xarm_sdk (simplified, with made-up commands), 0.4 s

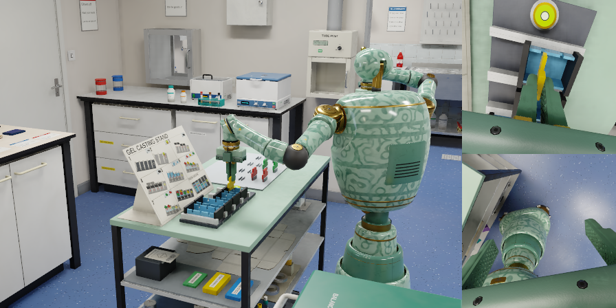R 409 -216 237, 0 0 -100, 0 -100 0, 110. L 116 632 98, 0 -1 -100, -73 -68 0, 7. Base. Camera -1635 1361 741, 89 -37 -28, -38 -92 0
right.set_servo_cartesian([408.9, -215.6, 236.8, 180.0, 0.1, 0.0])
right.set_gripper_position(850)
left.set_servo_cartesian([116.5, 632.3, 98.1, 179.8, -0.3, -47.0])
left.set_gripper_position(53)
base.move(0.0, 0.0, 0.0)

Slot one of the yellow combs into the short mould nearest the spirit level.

right.set_servo_cartesian([409.0, -215.6, 236.8, 180.0, 0.0, 0.0])
left.set_servo_cartesian([117.2, 632.4, 88.7, 180.2, -0.1, -47.1])
left.set_gripper_position(3)
